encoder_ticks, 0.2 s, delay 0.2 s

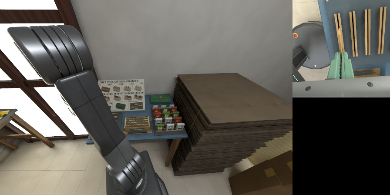R joints -31 25 111 0 44 -41, 394 125 952, 0 0 -100, 95 -32 0, 2. Torso joints 478. Base. Camera -89 -28 1530, 73 -27 -63, -34 -94 0
1697,2331,3311,2051,2547,1583,2,478,0,0,2048

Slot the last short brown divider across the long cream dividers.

1822,2272,3337,2048,2582,1816,0,478,0,0,2048
